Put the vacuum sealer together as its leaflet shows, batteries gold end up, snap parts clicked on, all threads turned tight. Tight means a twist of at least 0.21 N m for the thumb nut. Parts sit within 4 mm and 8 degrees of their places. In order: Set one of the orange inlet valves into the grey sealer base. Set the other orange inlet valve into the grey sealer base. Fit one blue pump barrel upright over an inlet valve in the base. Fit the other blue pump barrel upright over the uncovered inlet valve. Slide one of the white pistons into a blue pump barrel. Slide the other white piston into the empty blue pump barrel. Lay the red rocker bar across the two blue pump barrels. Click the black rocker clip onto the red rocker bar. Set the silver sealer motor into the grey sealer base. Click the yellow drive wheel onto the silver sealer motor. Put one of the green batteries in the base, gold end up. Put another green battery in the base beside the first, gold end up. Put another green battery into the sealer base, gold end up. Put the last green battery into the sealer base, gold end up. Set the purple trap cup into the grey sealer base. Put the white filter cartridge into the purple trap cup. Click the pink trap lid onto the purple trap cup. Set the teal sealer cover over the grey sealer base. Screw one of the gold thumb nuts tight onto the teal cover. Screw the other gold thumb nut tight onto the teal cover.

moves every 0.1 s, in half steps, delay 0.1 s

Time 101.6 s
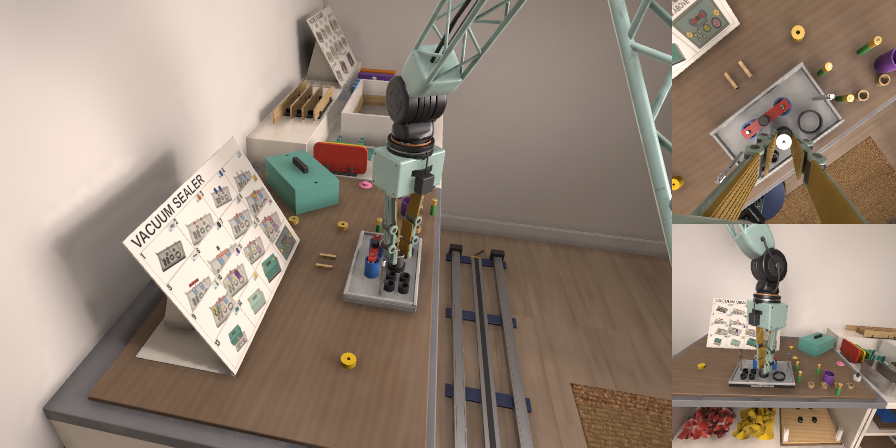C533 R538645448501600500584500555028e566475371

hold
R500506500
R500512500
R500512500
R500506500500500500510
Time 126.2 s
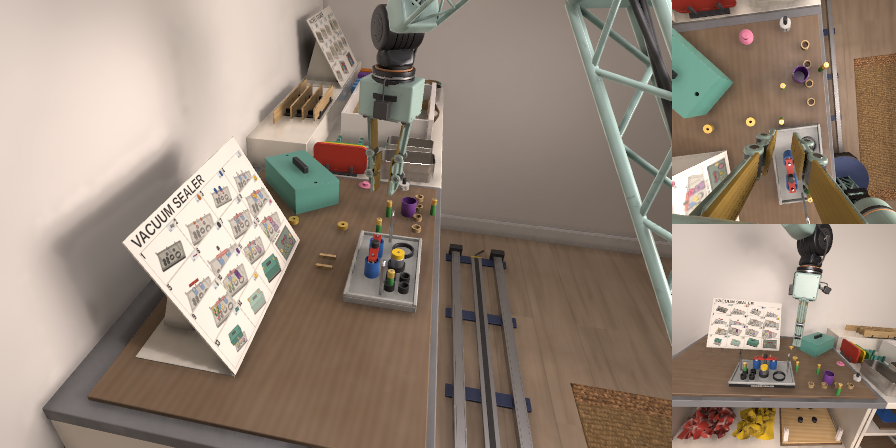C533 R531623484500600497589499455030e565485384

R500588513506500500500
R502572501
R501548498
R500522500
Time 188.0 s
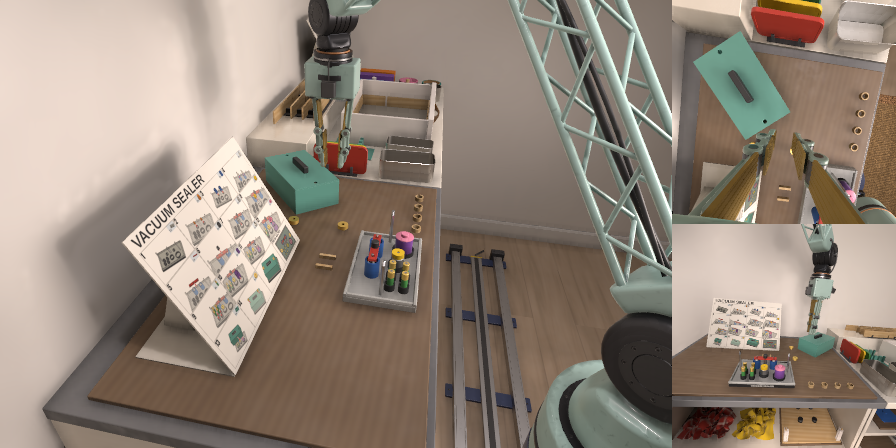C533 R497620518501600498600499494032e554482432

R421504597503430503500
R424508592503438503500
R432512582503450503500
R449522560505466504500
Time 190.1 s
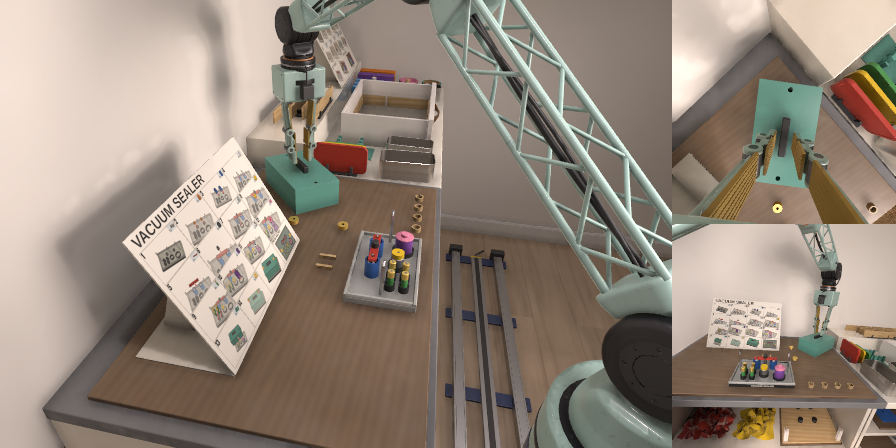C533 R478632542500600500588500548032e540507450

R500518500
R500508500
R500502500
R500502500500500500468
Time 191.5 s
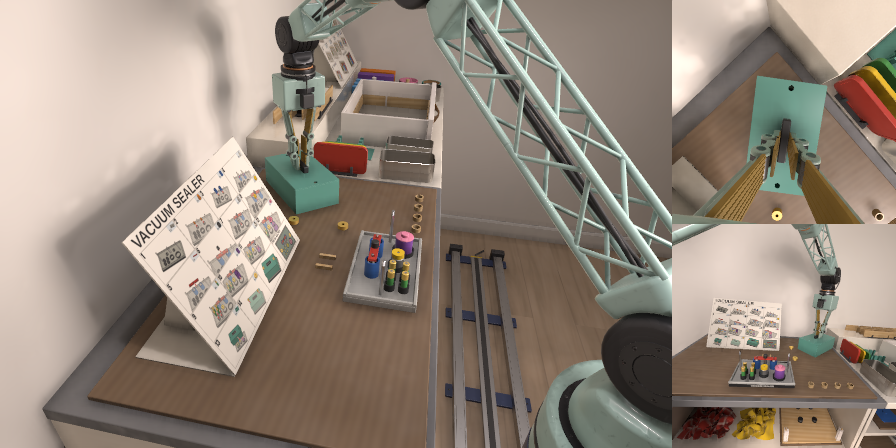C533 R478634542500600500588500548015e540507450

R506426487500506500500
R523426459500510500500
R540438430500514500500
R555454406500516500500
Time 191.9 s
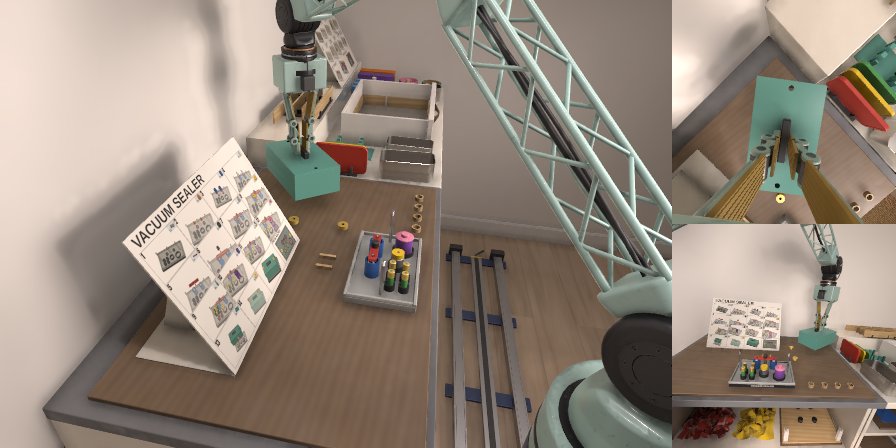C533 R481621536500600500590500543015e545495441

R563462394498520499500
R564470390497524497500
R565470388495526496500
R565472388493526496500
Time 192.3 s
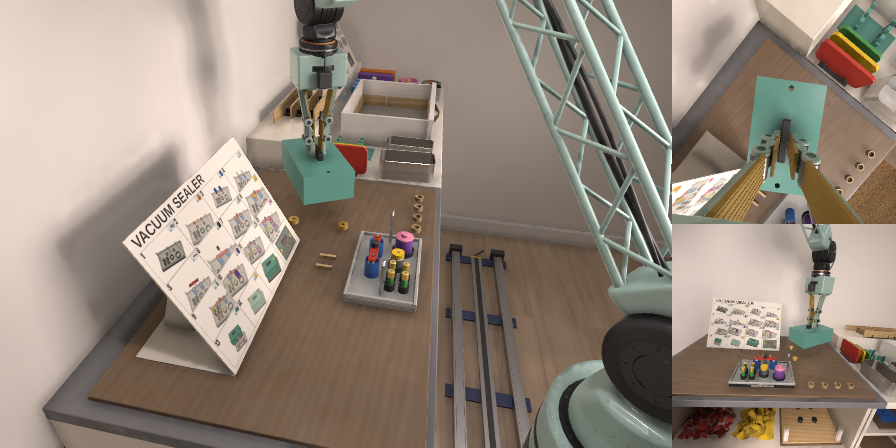C533 R493614514498600503596501528015e557475423

R567472388492526498500
R564472390494526498500
R564472390495528496500
R564470390495528496500
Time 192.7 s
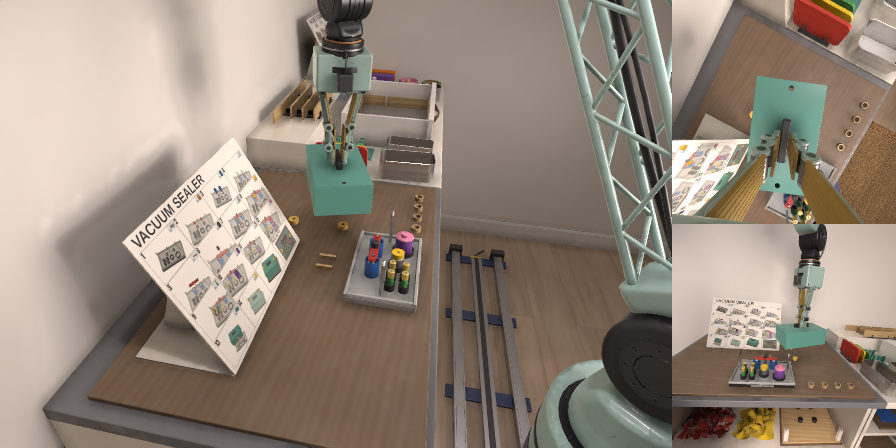C533 R507609491498600503600502510015e568461404

R565472388493526496500
R565472388494524498500
R562472389495522496500
R561474395495518496500
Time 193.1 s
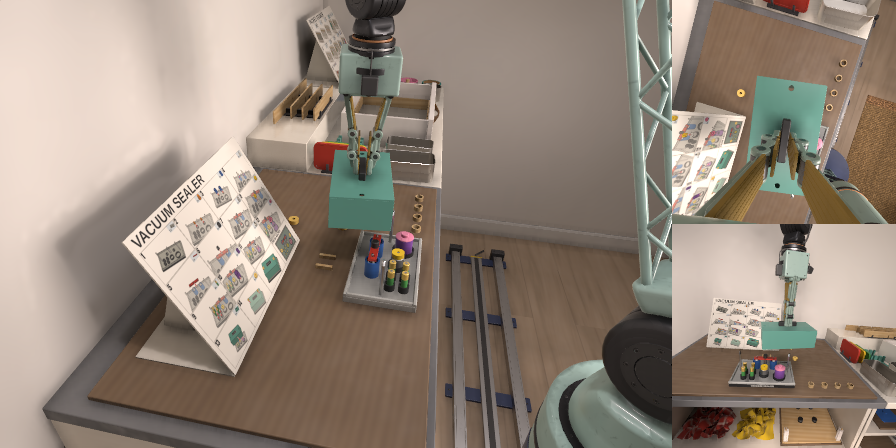C533 R521603468499600502600502491015e581451385

R555480406495514496500
R542494429494510498500
R526506454494508498500
R512522481
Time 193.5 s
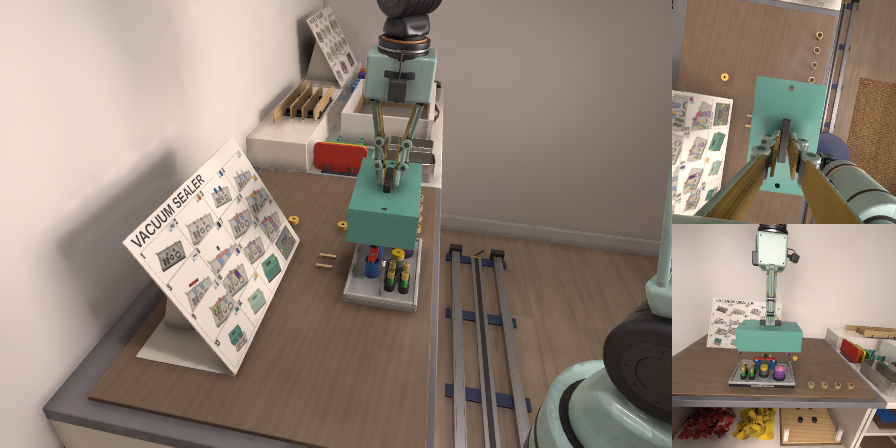C533 R531601450499600502598502481015e590447372

R504526495
R499522502
R499512502
R500506500
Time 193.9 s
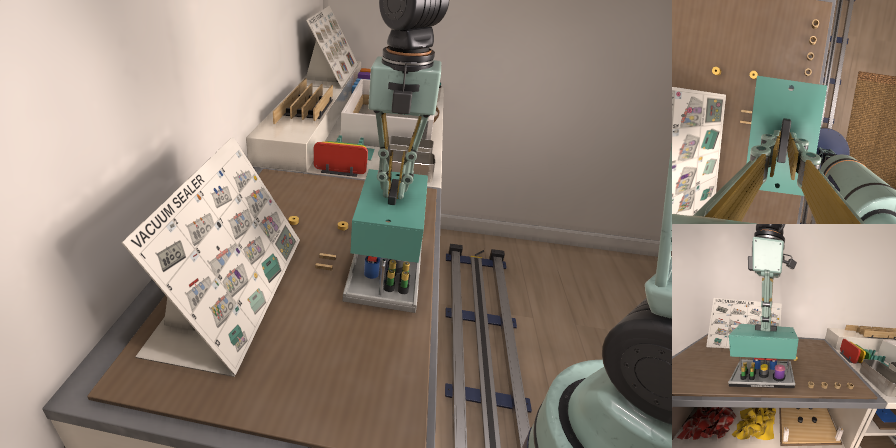C533 R532605449500600500598500480015e588448375

R500504500
hold
hold
hold
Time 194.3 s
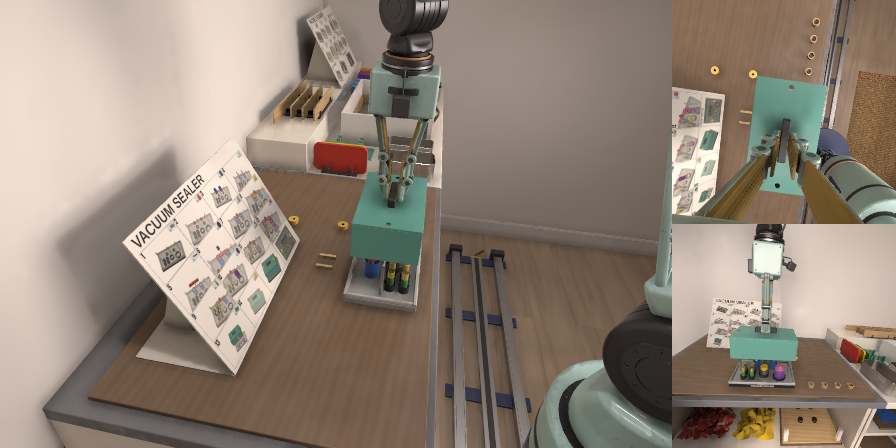C533 R532607449500600500598500480015e588448375

R498512499
R498530499
R500548500
R502556499
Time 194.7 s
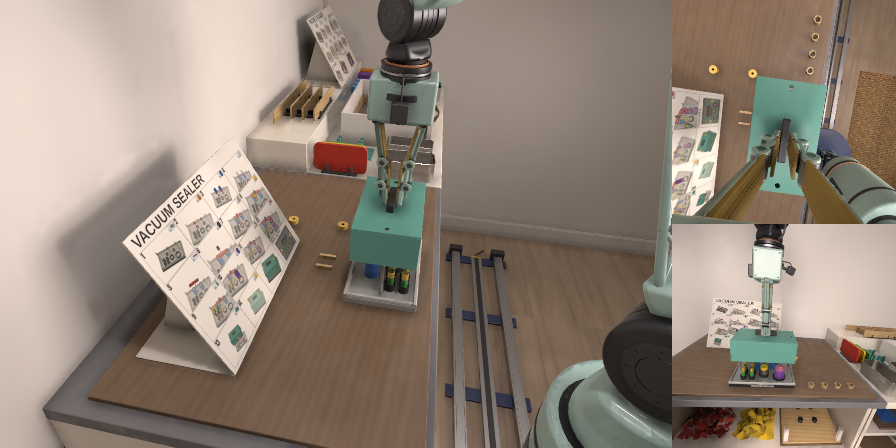C533 R532612449500600500598500480015e585449379

R501562498
R500558500
R500544500
R500528500
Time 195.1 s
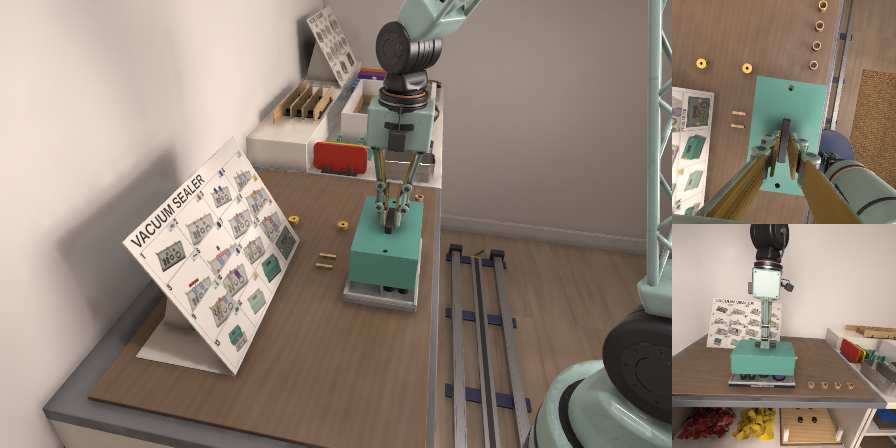C533 R532625449500600500598500480015e580452386

R501516498
R500510500
R500506500
R500508500
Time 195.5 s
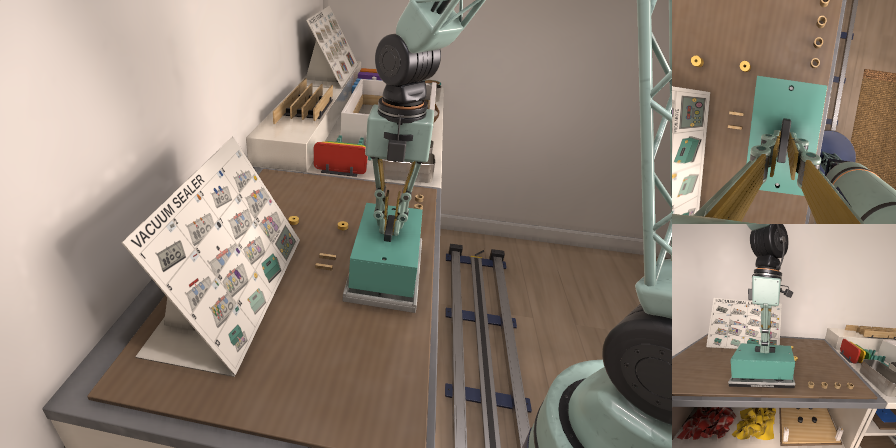C533 R532628448500600500598500480015e578453388

hold
hold
hold
hold
R500508500
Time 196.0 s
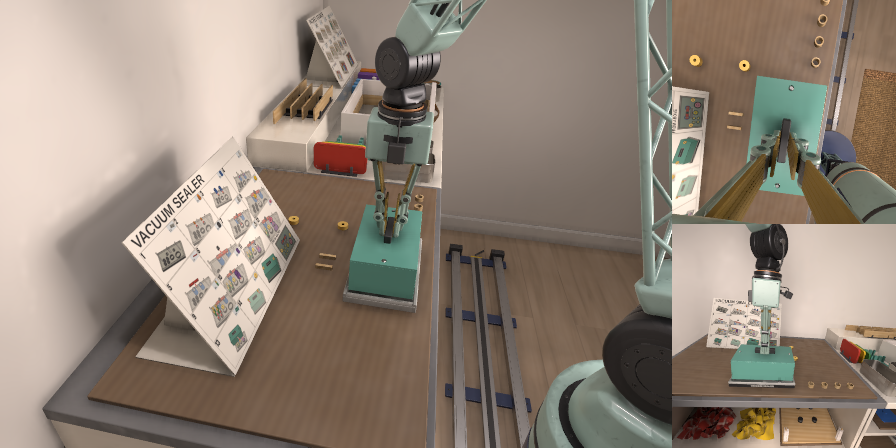C533 R532628448500600500598500480015e578453388

R500518500
R500518500
hold
R500500500
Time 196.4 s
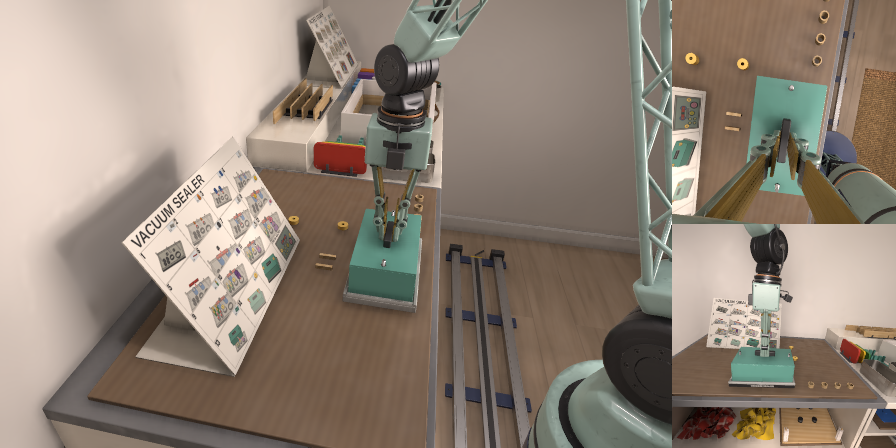C533 R532631448500600500598500480015e576454390

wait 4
R500502500500500500510
hold
hold
hold
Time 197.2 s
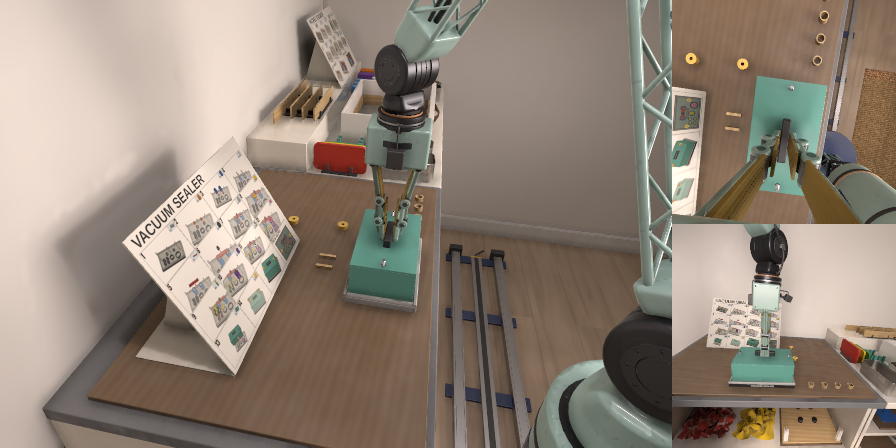C533 R532631449500600500598500480022e576454390

hold
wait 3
R500486500
R500472500
R500458500500494500500
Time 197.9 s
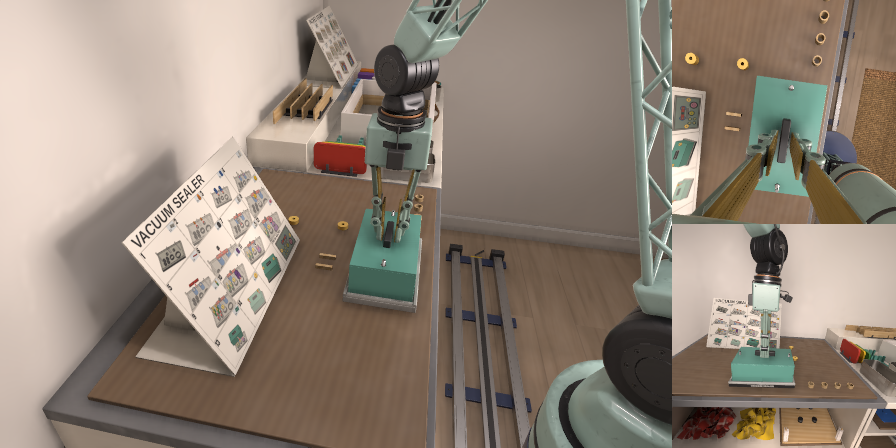C533 R532630449500600500598500480025e578453389

R496456505500486500519
R487464523500466500500
R477480541498446499500
R472496552499432498500
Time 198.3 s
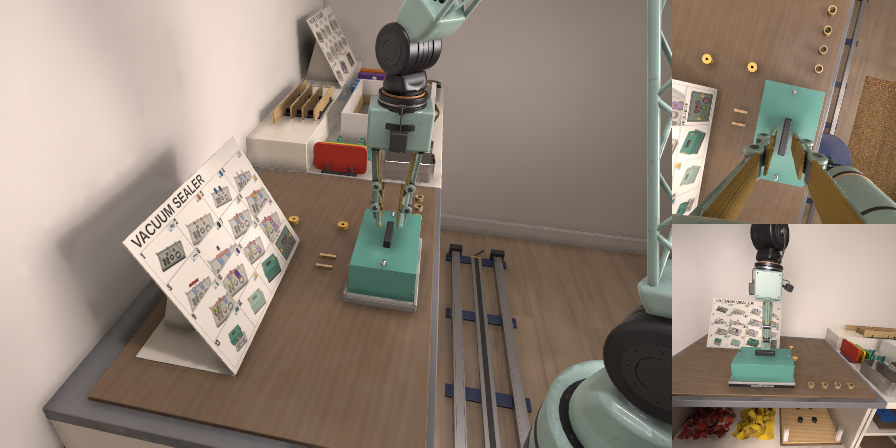C533 R530622451500600500600501497043e579452387

R474500553500426500500
R475502549500424500500
R478504546502424501500
R477504541502424501500
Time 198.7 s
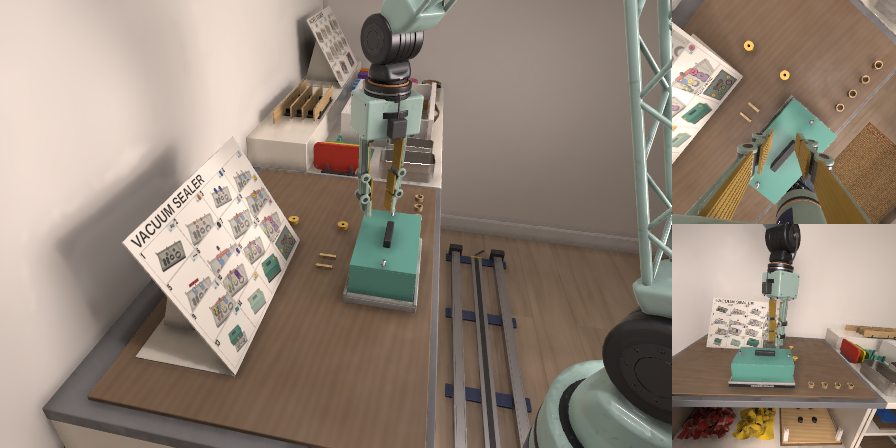C533 R525621462501600499587500549044e575456394

R480502540501422502500
R478504539501422502500
R480504538502424501500
R481502536502424501500
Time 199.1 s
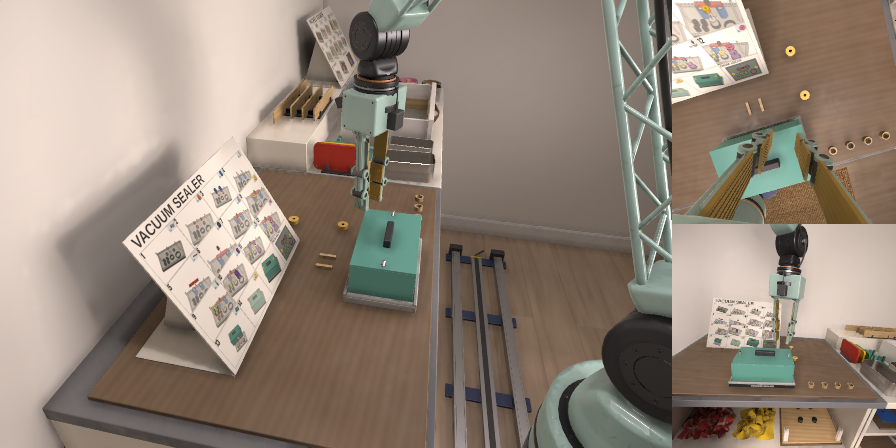C533 R521622470500600499548501588044e571459400

R481502536502424501500
R481502536501424502500
R479504535501424502500
R481502536502424501500
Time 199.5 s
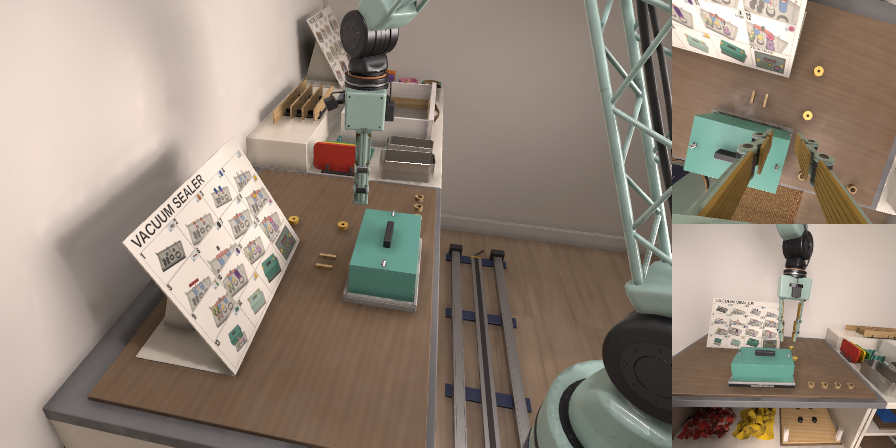C533 R516623478500600499494501600044e568462406

R481504536502424501500
R481508536502424501500
R483512537501424502500
R482520532501424502500
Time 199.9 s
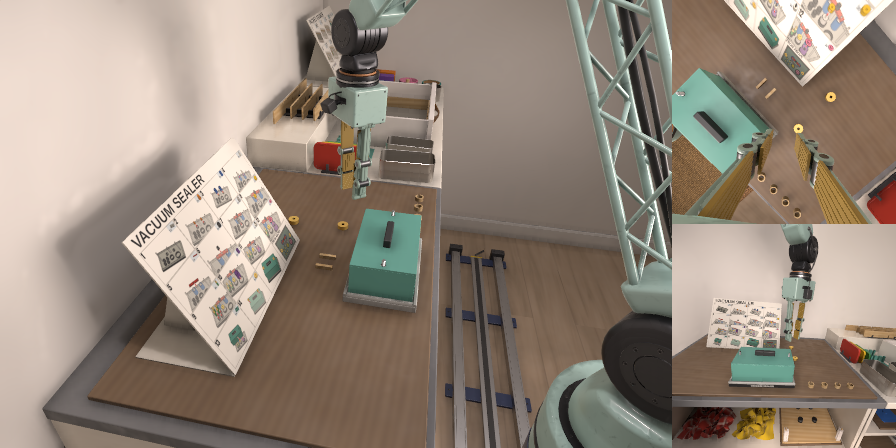C533 R513623484501600499448501585044e565465410

R484526533502424501500
R486532525502424501500
R490540520502424501500
R494548513501424502500
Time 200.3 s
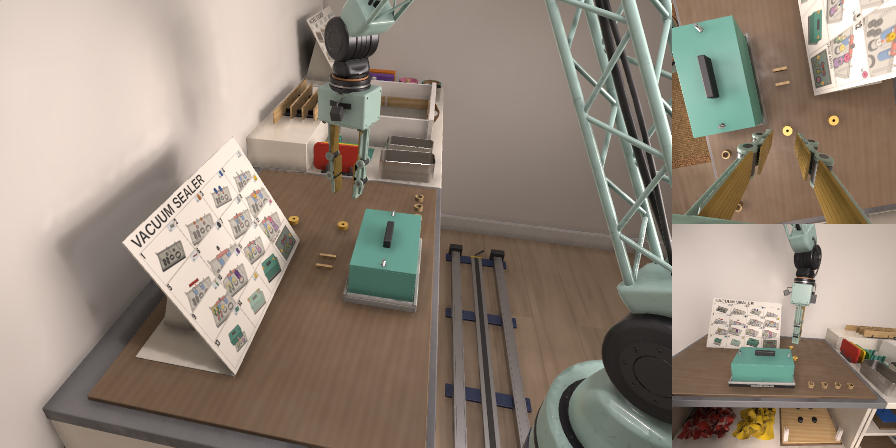C533 R509628491501600499411501545044e561470416

R496554507501424502500
R499560502502424501500
R500564500502430501500
R500556500502454501500
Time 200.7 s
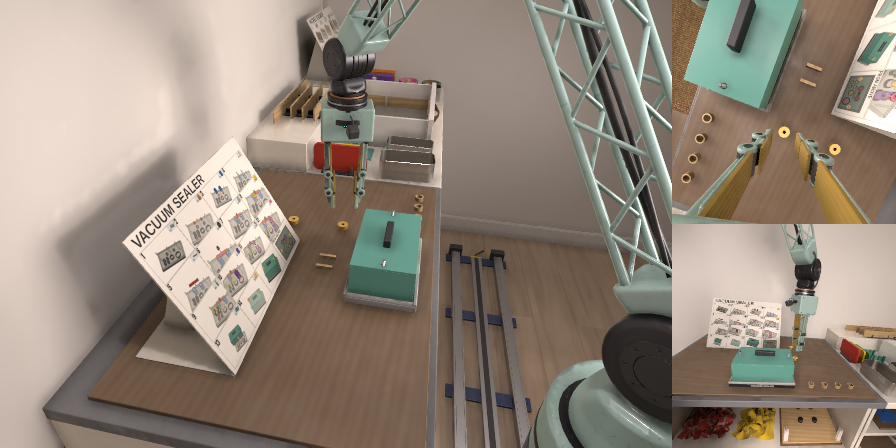C533 R508639493501600500400500490044e557475422

R502540501500478500500
R500522500
R500512500
R501504498
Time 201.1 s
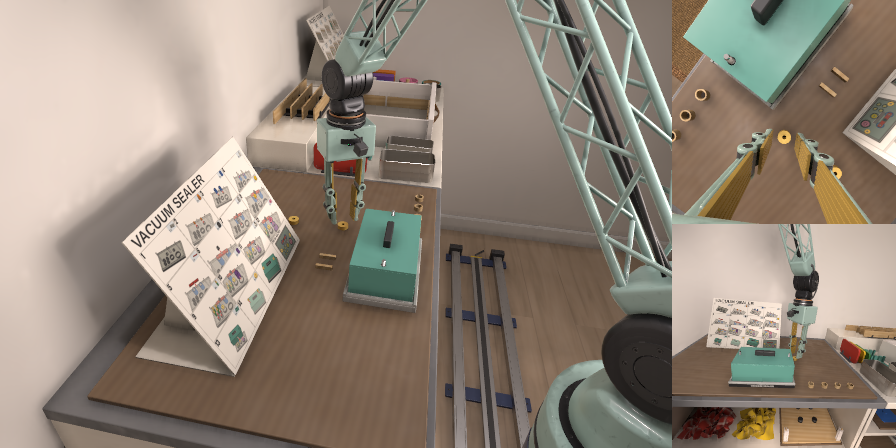C533 R508649493501600499405501468044e554479427

R500504500501500502500
hold
R500500500500500500500
hold
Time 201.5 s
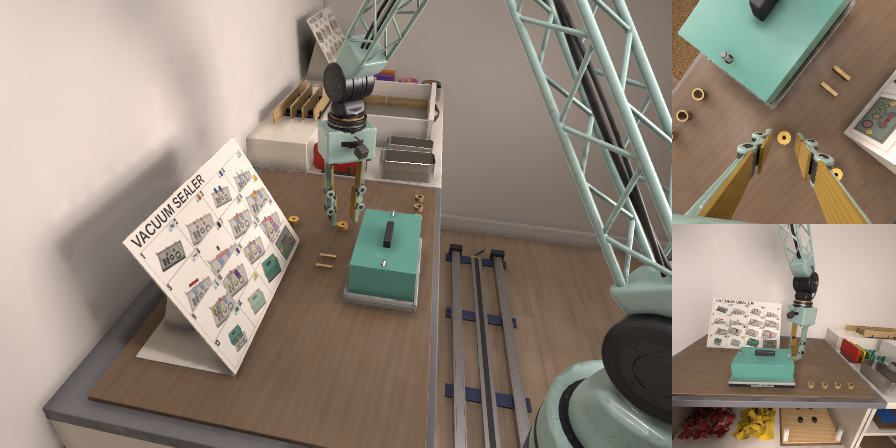C533 R509650493500600500405500468044e554479427

hold
hold
R500510500
R500518500
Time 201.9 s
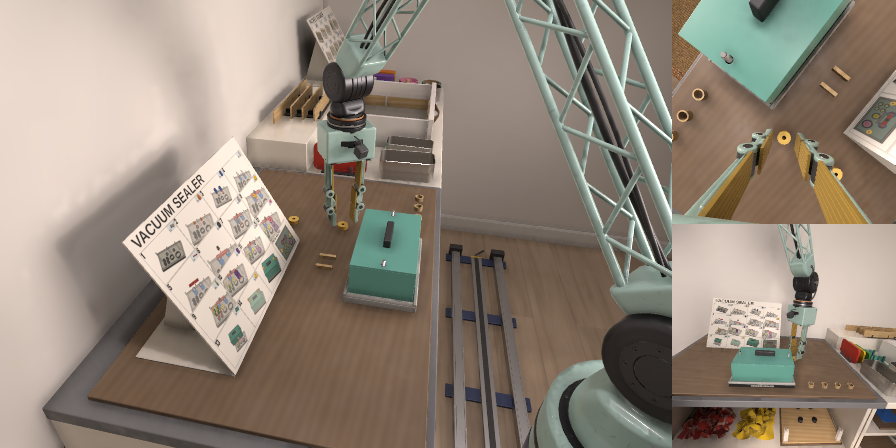C533 R508650493500600500405500468044e554479427

R498522499
R499518498
R500512500
R500508500
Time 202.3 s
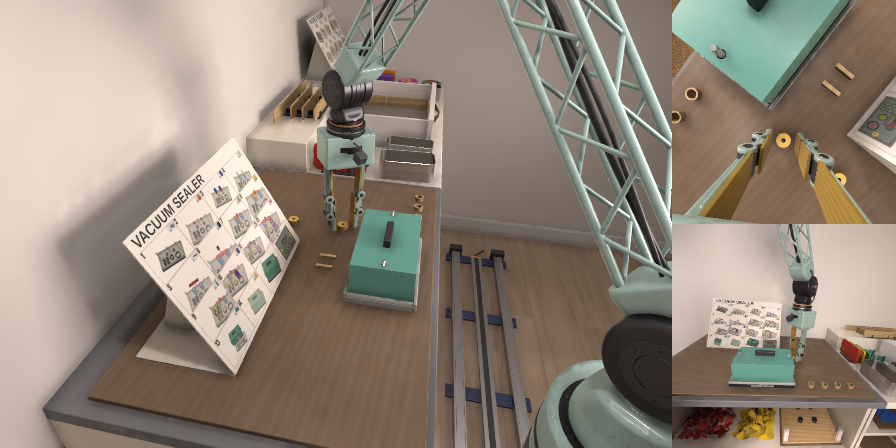C533 R508654492500600500405500468044e553481429

hold
hold
R500500500500500500478
hold
hold
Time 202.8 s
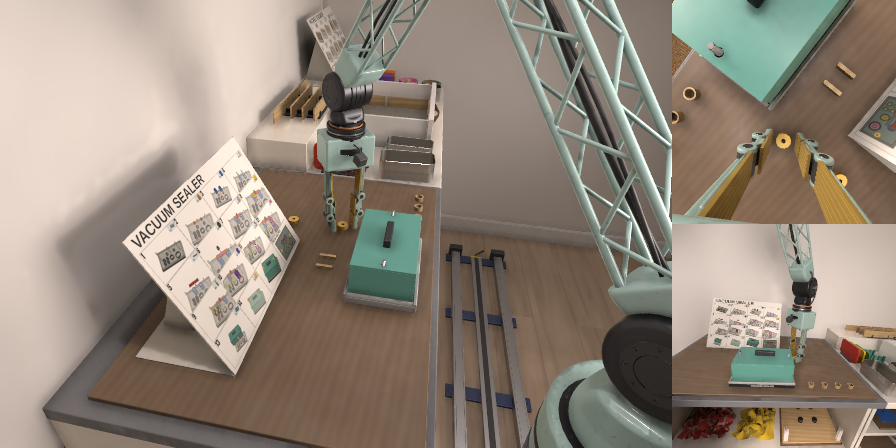C533 R508654492500600500405500468044e552481429

hold
hold
hold
hold
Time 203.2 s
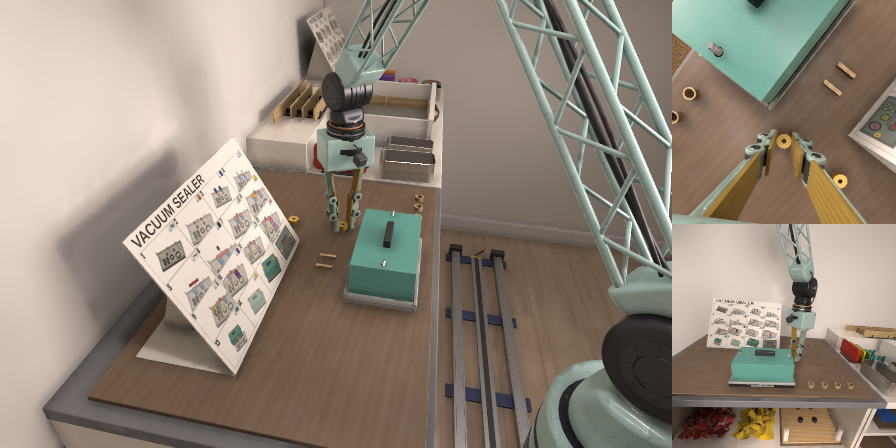C533 R508655492500600500405500468027e552481429

R500498500500500500494
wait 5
R500486500
R500468500
R500438500
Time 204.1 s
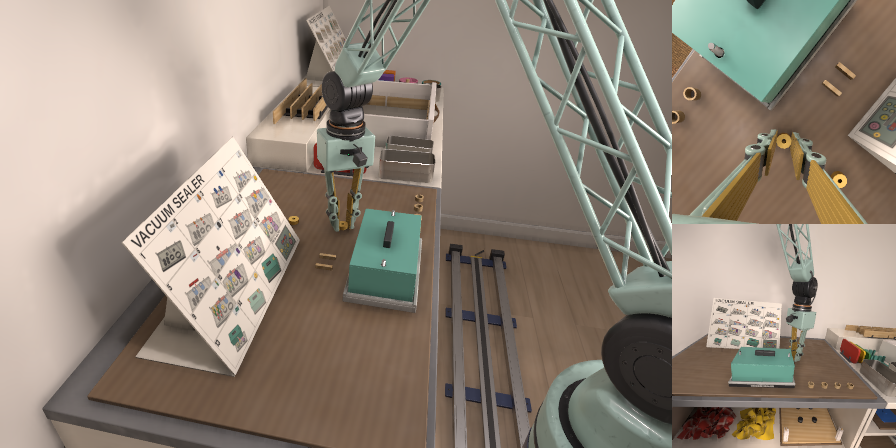C533 R508653492500600500405500468027e553479427

R501416498
R504396487498496499500
R509394471498492499500
R516416440498492499500
